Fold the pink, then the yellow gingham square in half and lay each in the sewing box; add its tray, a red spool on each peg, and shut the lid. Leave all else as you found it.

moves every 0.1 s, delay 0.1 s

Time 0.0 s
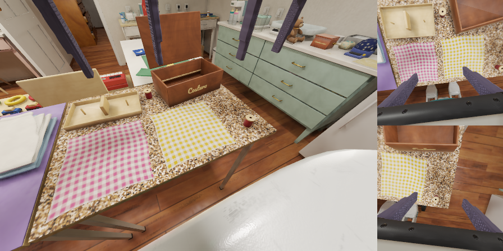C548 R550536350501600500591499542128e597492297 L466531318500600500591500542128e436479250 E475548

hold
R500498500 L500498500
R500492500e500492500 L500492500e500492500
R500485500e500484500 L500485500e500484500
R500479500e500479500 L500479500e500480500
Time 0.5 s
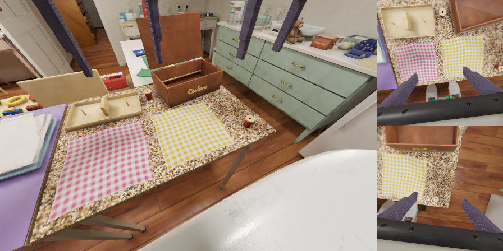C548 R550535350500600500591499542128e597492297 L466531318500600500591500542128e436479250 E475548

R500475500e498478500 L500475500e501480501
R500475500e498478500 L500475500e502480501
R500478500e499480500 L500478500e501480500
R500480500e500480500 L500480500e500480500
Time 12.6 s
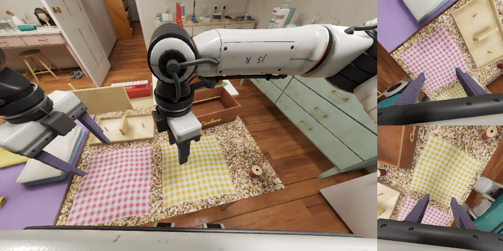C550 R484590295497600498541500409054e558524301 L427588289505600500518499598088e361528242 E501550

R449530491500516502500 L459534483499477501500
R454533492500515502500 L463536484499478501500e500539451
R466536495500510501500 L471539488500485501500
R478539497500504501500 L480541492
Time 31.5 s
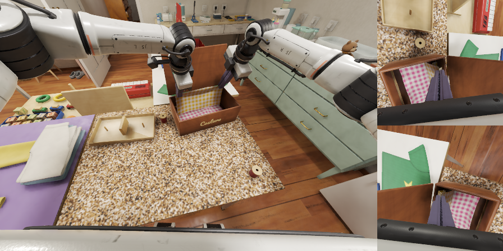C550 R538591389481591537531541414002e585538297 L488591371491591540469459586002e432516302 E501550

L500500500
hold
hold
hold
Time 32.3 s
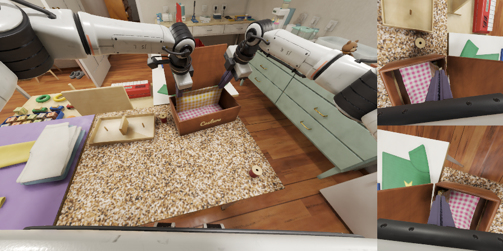C550 R538591389481591537531541414002e585538297 L488591371491591540469459586002e432516302 E501550

hold
R503510492496500498500 L503510492496500499500
R506519484491500497500 L506519484492500497500
R507525480489500496500 L507524480489500496500
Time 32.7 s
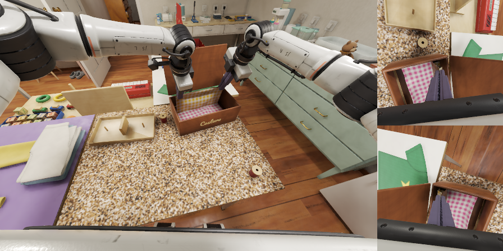C550 R539595385483594531532535412002e584539298 L489595367493594535468465588002e432518303 E501550

R508525479489500496500 L507525479489500496500
R508525478489500496500 L508526478489500496500
R508525478488500496500 L508525478488500496500
R508526478488500495500 L508525478488500496500
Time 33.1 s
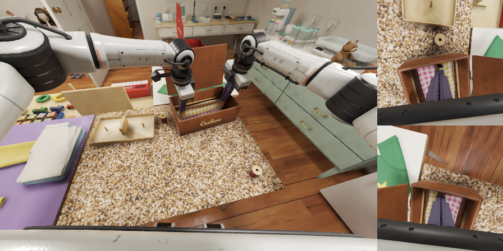C550 R542605377488598517533520408002e583541298 L492604359498598521467480592002e432523304 E501550

R508525479489500495500 L507525479489500496500
R507521481490500496500 L507522481490500496500
R506517484491500497521 L506517484491500497521
R503510491 L503510491495500498500
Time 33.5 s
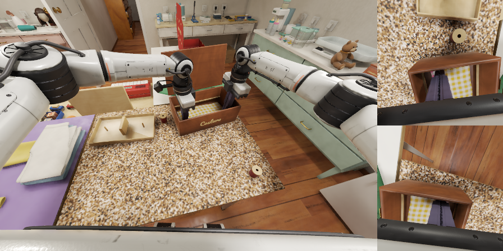C550 R545615368494600500534502406002e579545299 L495615350504600503466499594002e432532305 E501550

hold
hold
R500500500
L500500500
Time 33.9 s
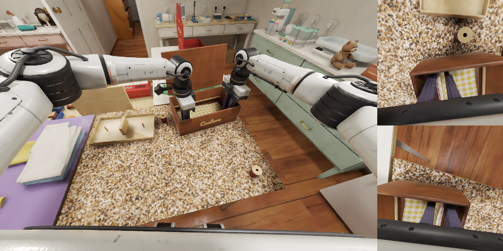C550 R546616367495600499534500406023e579545299 L495616349505600502466500594023e432533305 E501550

hold
hold
R500486500 L500487500
R500471500 L500472500
R500456500 L500457500e498475497
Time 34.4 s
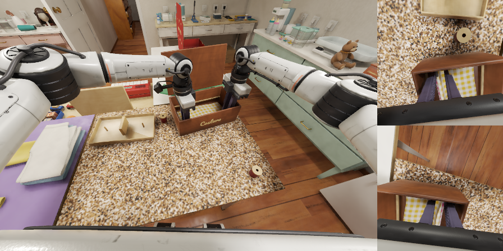C550 R546610367495600499534501406023e580542299 L495610349505600502466500594023e431530305 E501550

R501450497499500500535 L499451499500501500527
R503451485500500499500 L491453498500504502500
R505460471500500498500 L483462495501508503500
R508477458500500497500 L476476494503515505500
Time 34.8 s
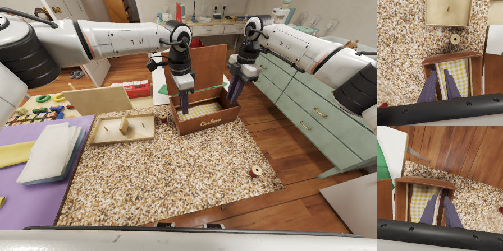C550 R546592363496600499534501406023e583535298 L493593348504600503470499595023e430521303 E501550

R509492450500500497500 L471490493504522507500
R511500444501500496500 L467498493504525508500
R512501440500500496500 L462500491504526509500
R511501438500500496500e534499474 L460501490505527509500
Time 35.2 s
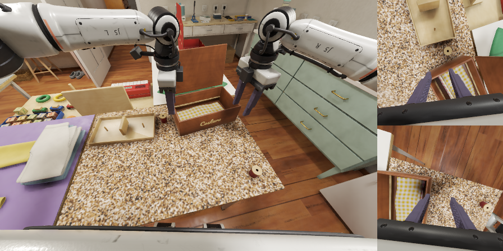C550 R551588341501600502534501406058e601533289 L480588345496599509503491600050e420516300 E501550

R511501438500500496500e530498474 L460500491505528509500
R511502438500500496500e527499474 L460500491505528509500
R511502438499500496500e524500475 L461501491505527509500
R511505439499500496500e519500477 L461501491505527509500
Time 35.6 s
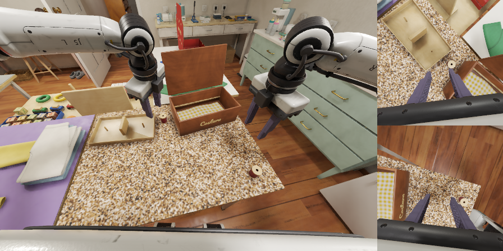C550 R556588311508600505534502406058e617532275 L460588341489597523550485585050e401514292 E501550

R511510442500500496500e516501478 L461500491504527510500
R508521455500500497500 L462500491504527510500e464500473
R505533471 L462501491505528509500e463502468
R502536485 L465502493505528509500e464508467
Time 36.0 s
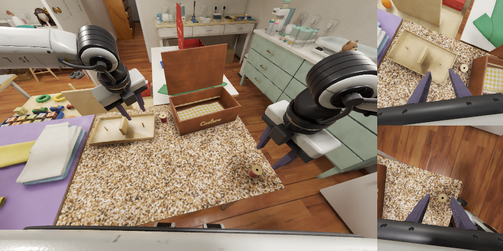C550 R560597292512599506534502406058e623535266 L443588337488593536582489556050e384515280 E501550

R500531494 L468502494505527509500e467513466
R500519498 L471504495505526509500e471515466
R500507499 L474506497504525509500e474517467
R500501500 L477516502503518506500e482517475
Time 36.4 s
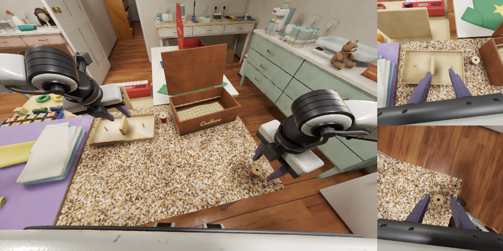C550 R560606290512599505534500406058e624539266 L430590335493588547598498519050e371521265 E501550

L479528508e491513487
L485531510500501501500e497509498
L493526510e502507506
L499516507
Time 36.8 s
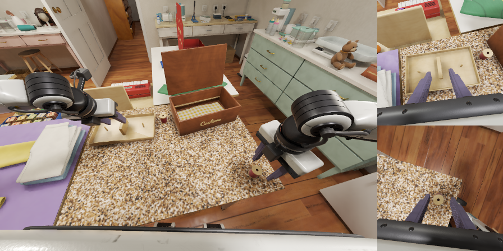C550 R560606291512599505534500406058e624539266 L424601338494588548599500512050e369525262 E501550

L500506503
hold
hold
R499509500 L499508505
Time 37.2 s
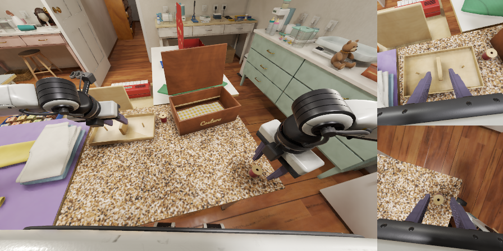C550 R560605291512599505534501406058e624539266 L424603340494587548599500512050e369526264 E501550

R498518500 L498516510
R497524501 L498520512
R497524501500500499500 L498520513
R497521501 L498518512
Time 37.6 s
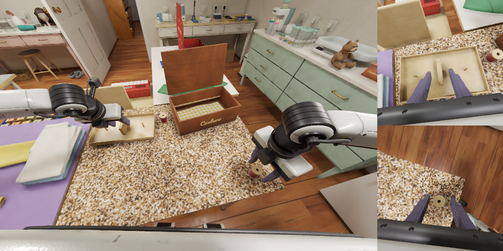C550 R559614291513599505534500406058e622543267 L423611345494588548599500512050e371528268 E501550

R498517500 L498514509
R499509500 L499507504
L500502501
R500500500
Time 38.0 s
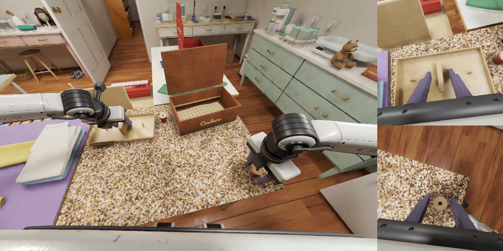C550 R558619291513599505534500406058e622545268 L423615347494587548599500512050e372529270 E501550

R500500500500500500460 L500500500500500500460
R500500500500500500460 L500500500500500500460
R500500500500500500460 L500500500500500500460
L500500500500500500460
R500500500500500500461 L500500500500500500478
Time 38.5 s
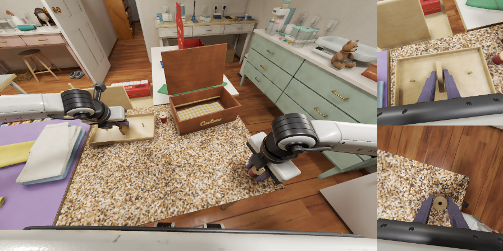C550 R558619291513599505534500406031e622545268 L423615347494587548599500512014e372529270 E501550

hold
hold
hold
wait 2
R500487500 L502488495500498500500
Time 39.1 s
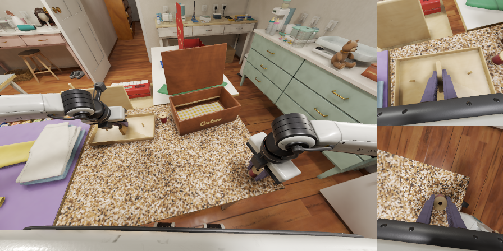C550 R558619291513599505534500406031e622545268 L423615347494587548599500512013e372529270 E501550

R500473500 L503475490500496500500
R500461500 L505463487500494500500
R500454500 L506456484500493500500
R500452500e500476501 L507453482500492500500e499481494
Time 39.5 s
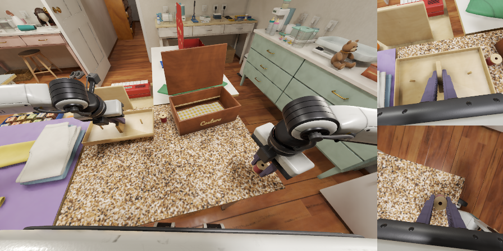C550 R558606291513599505534501406031e622541268 L424603342491588547598500519013e372527268 E501550

R500455499 L510454483500492500500e503479499
R500464500 L521460491500493500500e514477513
R500475500 L534468500500495500500
R501487501 L545482511500497500500
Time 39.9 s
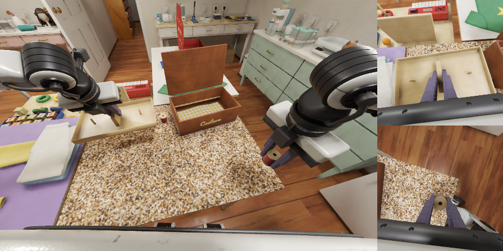C550 R558588291513599505534500406031e622531269 L433584337486588546595500530013e377516272 E501550

L552494518
R500500500 L554501520500500500500
R500501500500500501500 L554501521e550491535
L554501521501500499500
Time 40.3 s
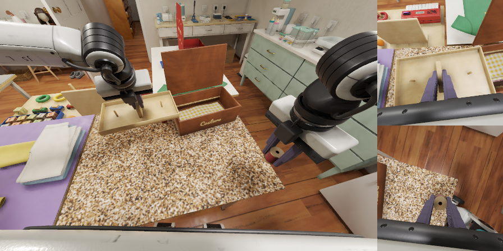C550 R558587291513599505534500406031e622531269 L456583345484588545595501532013e398511289 E501550

L554501522
L553501522501500500500
L553501521
L554501521501500499500
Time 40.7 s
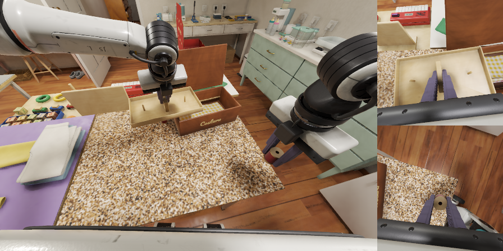C550 R558587291513599505534500406031e622531268 L480584354483588545594501533013e421511299 E501550

L553501522501500499500
L552501522
L552500522501500500500
L546500519
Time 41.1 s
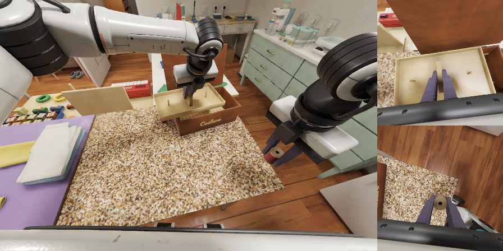C550 R558587291513599505534500406031e622531268 L503584363483588544594501534013e446516302 E501550

L538500516
L526500513502500499500
L515500509
L506499506
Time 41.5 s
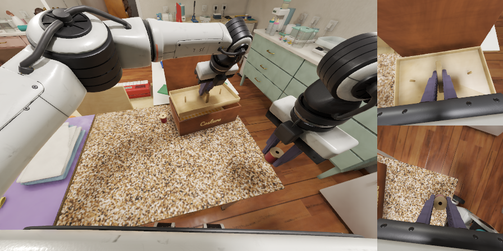C550 R558587291513599505534500406031e622531268 L515585368484588545594500534013e462521299 E501550

hold
hold
hold
hold
L500506501
